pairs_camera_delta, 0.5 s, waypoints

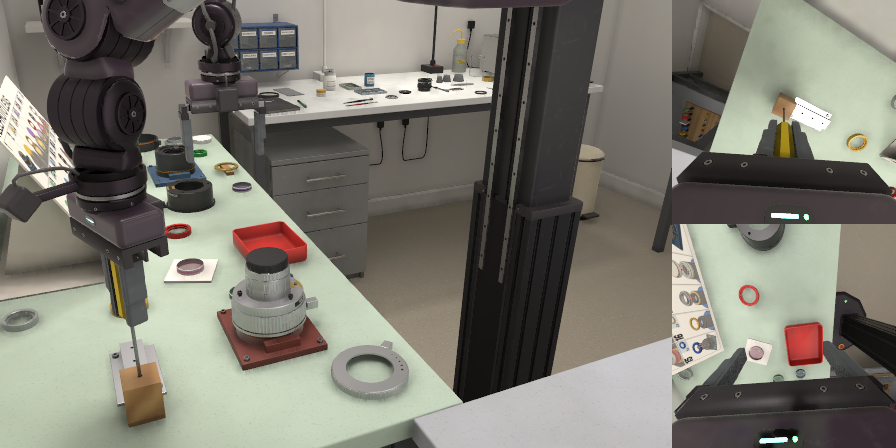R -189 -125 1020, -1 92 40, 91 -15 38, 110. L -217 87 625, -1 92 40, -72 -28 64, 20. Base. Camera 471, 1 -92 -40

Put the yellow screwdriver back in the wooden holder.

R: position x=+0 y=+0 z=+0 | L: position x=-1 y=+5 z=+3 rotation rx=-0.1 ry=-0.9 rz=-0.2 grip=-20 | base forward=+0 left=+0 turn_left=+0.0
